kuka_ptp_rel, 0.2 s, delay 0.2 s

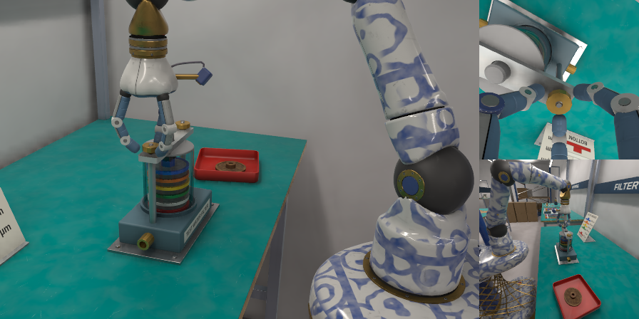R joints 59 28 61 89 -25 78 -66, 498 -120 201, 0 0 -100, 33 94 0, 38, tips 0 -27 147, 23 14 147, -23 14 146. Torso joints 421. Base. Camera 393 639 475, -6 -93 -36, -100 4 5

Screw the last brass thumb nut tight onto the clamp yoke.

PTP_REL {A1 1.52, A2 3.58, A3 4.88, A4 -0.35, A5 -3.77, A6 2.29, A7 -22.59}
GRIP(37.4)
